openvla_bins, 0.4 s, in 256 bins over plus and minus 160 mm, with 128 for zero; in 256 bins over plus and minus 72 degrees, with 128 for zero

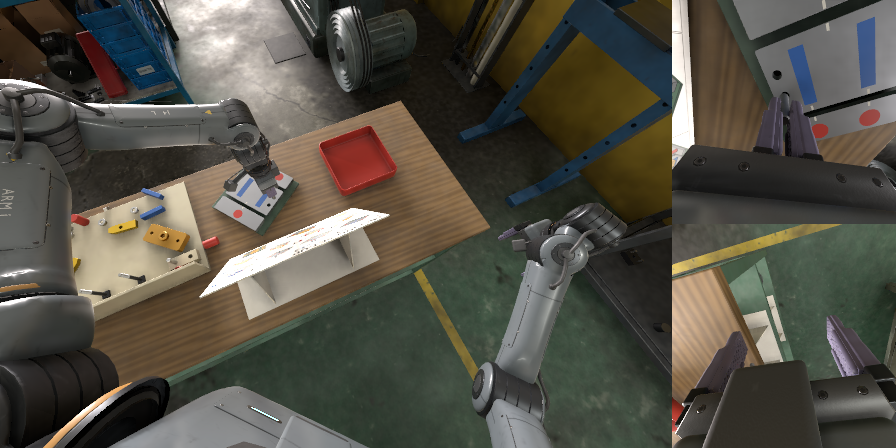R 475 79 667, 0 36 93, 36 87 -34, 94. L -204 -103 790, 0 36 93, -51 -80 31, 10. Base. Camera 776, 0 -36 -93

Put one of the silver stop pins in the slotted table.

128 128 128 128 128 128 255 128 134 141 128 128 128 0 128 128 128
